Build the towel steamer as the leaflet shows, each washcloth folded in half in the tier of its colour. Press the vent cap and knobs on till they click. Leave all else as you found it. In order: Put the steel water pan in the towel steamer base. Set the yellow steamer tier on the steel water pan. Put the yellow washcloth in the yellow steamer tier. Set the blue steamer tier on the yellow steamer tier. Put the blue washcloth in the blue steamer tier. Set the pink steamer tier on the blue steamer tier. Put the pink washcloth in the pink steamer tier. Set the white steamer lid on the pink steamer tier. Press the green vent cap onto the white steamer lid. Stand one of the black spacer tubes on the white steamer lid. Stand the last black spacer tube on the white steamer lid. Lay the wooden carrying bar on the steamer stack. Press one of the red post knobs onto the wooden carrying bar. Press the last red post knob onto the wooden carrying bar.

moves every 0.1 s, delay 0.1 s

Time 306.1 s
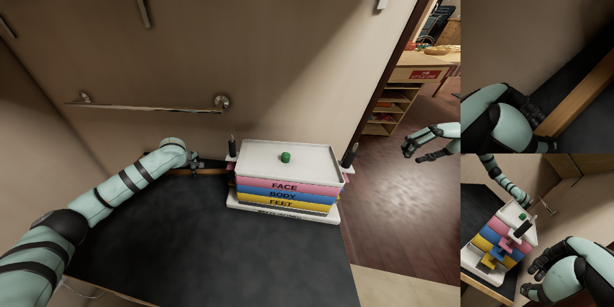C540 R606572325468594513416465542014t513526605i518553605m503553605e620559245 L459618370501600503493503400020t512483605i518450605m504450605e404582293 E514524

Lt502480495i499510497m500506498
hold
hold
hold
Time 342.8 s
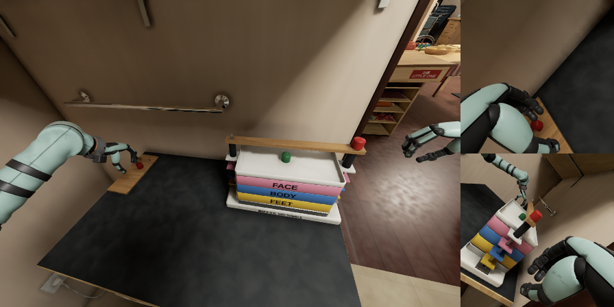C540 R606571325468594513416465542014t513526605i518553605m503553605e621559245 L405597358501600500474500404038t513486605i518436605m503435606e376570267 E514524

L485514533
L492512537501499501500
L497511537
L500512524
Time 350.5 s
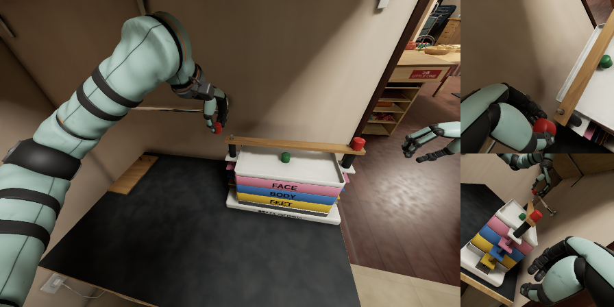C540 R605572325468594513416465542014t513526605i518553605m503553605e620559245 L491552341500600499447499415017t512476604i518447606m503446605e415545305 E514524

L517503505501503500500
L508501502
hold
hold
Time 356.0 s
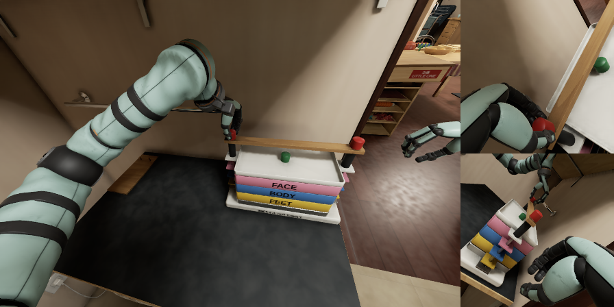C540 R605572325468594513416465542014t513526605i518553605m503553605e620559246 L498560344500600501445501417015t514475604i517448605m503448605e421551308 E514524

L498498500
L498497500
hold
hold
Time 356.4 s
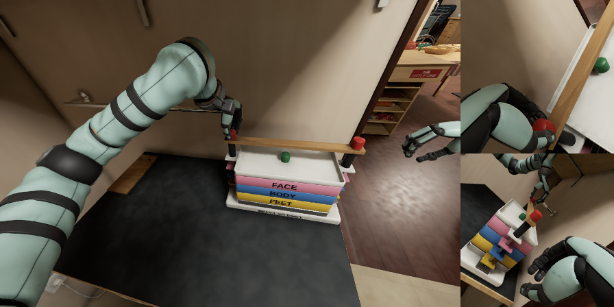C540 R605571325468594513416465542014t513526605i518553605m503553605e620559245 L498560343499600501445500417015t514476604i517448605m503448605e421550307 E514524

hold
hold
L499499499
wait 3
Lt500483494i500511496m501505498
Lt500497500i500502500m500501500
Lt500501500i500499500m500499500
Lt500501500i499498500m500498500
Lt500501500i499498500m500498500
Lt500502500i500498500m500497500
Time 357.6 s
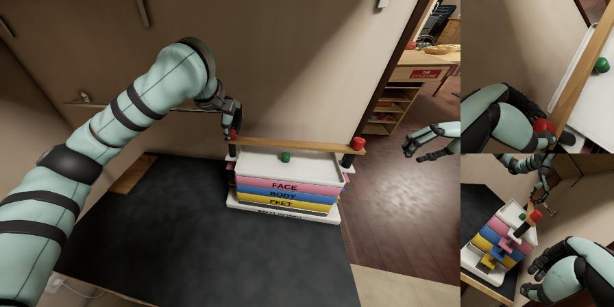C540 R605571325468594513416465542014t513526605i518553605m503553605e620559245 L498560343499600501445500417019t514478605i517446605m502446605e421550307 E514524

Lt499507500i500493500m500492500
Lt499511499i501489500m501489500
Lt499508500i501491500m501491500
Lt499504500
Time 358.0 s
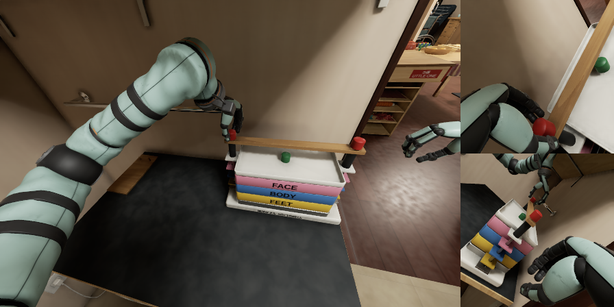C540 R605571325468594513416465542014t513526605i518553605m503553605e620559245 L498560343499600501445500417035t514485605i517438606m503437605e421550307 E514524

hold
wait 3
R499498497t500495500i500504500m500504500 L498491499t500503500i500496500m500497500
R499498494t500490500i500510500m500510500 L496484499t500509500i500491500m500491500
R499498490t500485500i500515500m500515500e501507497 L494477497499500499500t500514500i500486500m500486500
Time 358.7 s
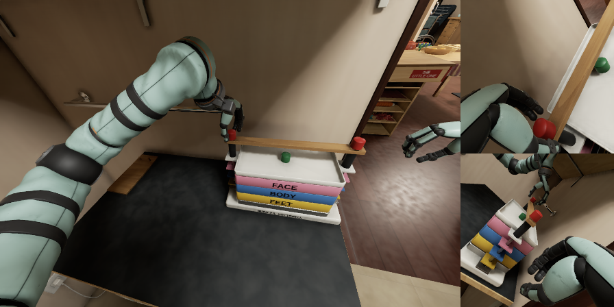C540 R605571325468594513416465542015t513526605i518553605m503553605e621559244 L498559343499600501445500417041t513488605i518434606m503434605e421549307 E514524

R500499487t500482500i500518500m500518500e502510495 L490475495t500517500i500483500m500482500
R500499485t500481500i500519500m500518500 L482483492500499500500t500516498i500486499m500483500
R499498484t500480500i500519500m500519500 L475494489500497500500i500490498
R499497484t500482499i500516499m500518500 L472499487500496500500
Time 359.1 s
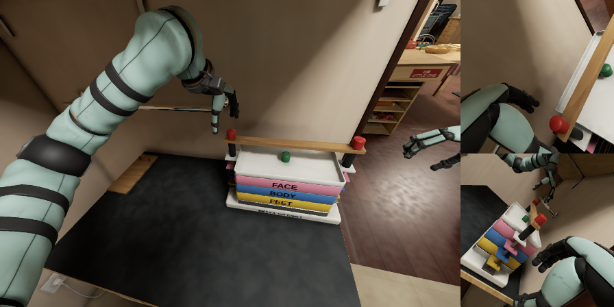C540 R606571320468594514416465543052t513507605i518572606m503572606e622562240 L493550342500600500445500416077t513505605i518415606m503416606e418544306 E514524

R499498484i500510498 L471501487500496500500
R499499484 L471502488499497500500
R499499484 L471502488499497500500
R499499484 L471502488500497500500
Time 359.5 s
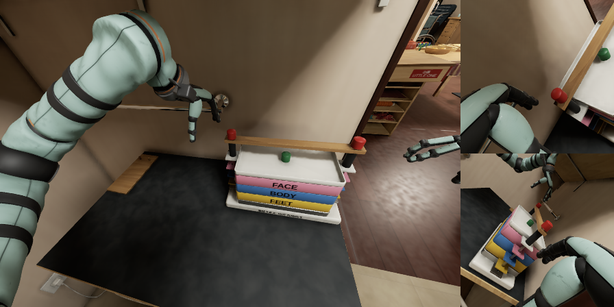C540 R606571313468594514416465543081t513490604i518587605m503589606e626563233 L481551337500600500450500413081t513510603i518415605m503410606e406543301 E514524

R499498484 L472502487500496500500e477502484
R499498484 L472502487499496500500
R500498484 L471502488499497500500
R500499484 L471502488499497501500
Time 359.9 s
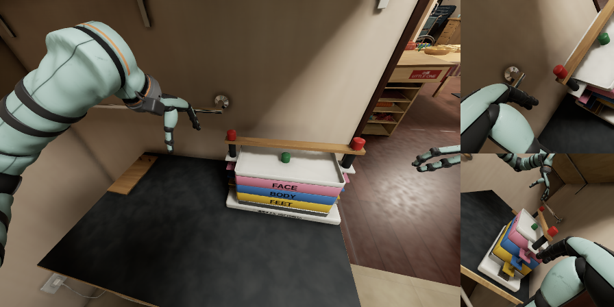C540 R606572307468594514416465543081t513490603i518585605m503590606e628563226 L469553332501600500455501411081t513510603i518415605m503410605e394543293 E514524

R500499485 L472502488500496501500
R500499485 L472502488500496500500
R499498485 L472502488499497500500
R499498487 L477501490499497500500
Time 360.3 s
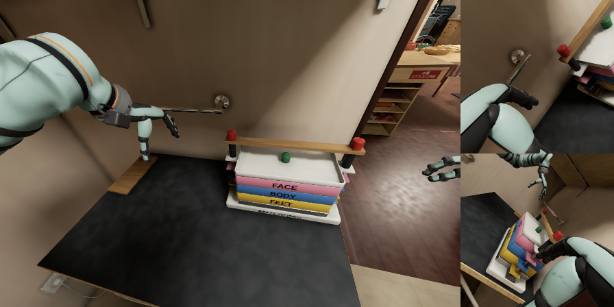C540 R606572301468594514416465543081t513490603i518585605m503590606e630563220 L457554327501600500460501409081t513510603i518415605m503410605e383540281 E514524

R499499490 L484500492e491494483
R500499495 L491500496500499501500e496499493
hold
hold
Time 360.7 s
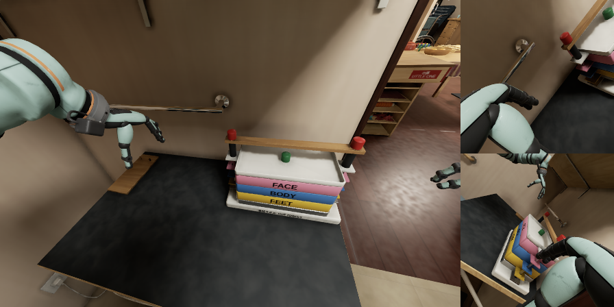C540 R606571297468594514416465542081t513490603i518585605m503590606e631562216 L450555324500600500462500407081t513510603i518414605m503410605e378536272 E514524

hold
hold
hold
hold
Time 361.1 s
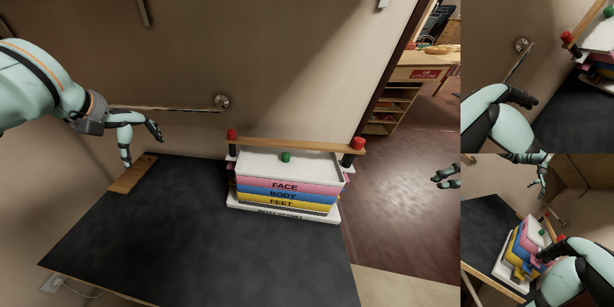C540 R606571297468594513416465542081t513490603i518585605m503590606e631562216 L450555324500600500462500407081t513510603i518414605m503410605e378536272 E514524

hold
hold
hold
hold
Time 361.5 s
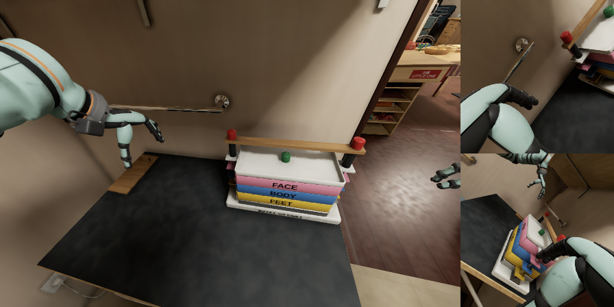C540 R606571297468594513416465542081t513490603i518585605m503590606e630562216 L450555324500600500462500407081t513510603i518414605m503410605e378536272 E514524

hold
hold
hold
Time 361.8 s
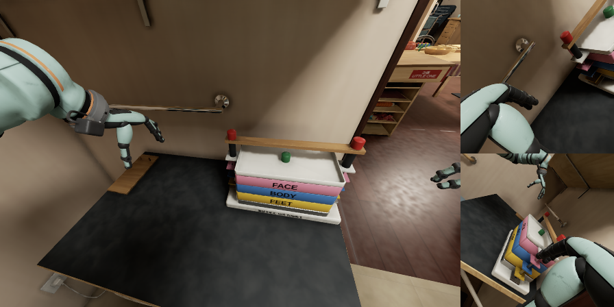C540 R606571297468594513416465542081t513490603i518585605m503590606e631562216 L450555324500600500462500407081t513510603i518414605m503410605e378536272 E514524

hold
hold
hold
hold
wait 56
done
